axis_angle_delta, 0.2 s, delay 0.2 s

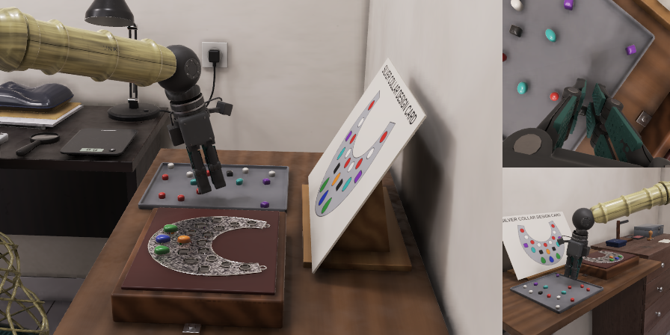R 766 -103 892, 22 12 -97, 47 -88 0, 13. Base. Camera 1123 -1292 1380, -21 91 -35, 97 23 1

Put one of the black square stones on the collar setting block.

position: 1.7 -7.5 4.7; rotation: 0.03 -0.01 -1.00 5.0; gripper: 0.8
base: 0.0 0.0 0.0
